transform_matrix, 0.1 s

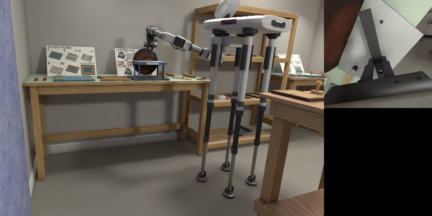R 706 364 1038, 0 0 -100, -86 -50 0, 25. Base. Camera -1113 1621 1111, 76 -60 -25, -61 -79 5
matrix: 0.504 -0.864 0.002 0.706 -0.864 -0.504 -0.002 0.364 0.003 -0.001 -1.000 1.038; gripper: 0.025
base: 0.000 0.000 0.000

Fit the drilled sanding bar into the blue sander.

matrix: 0.504 -0.864 0.004 0.706 -0.864 -0.504 -0.003 0.364 0.004 -0.002 -1.000 1.035; gripper: 0.000
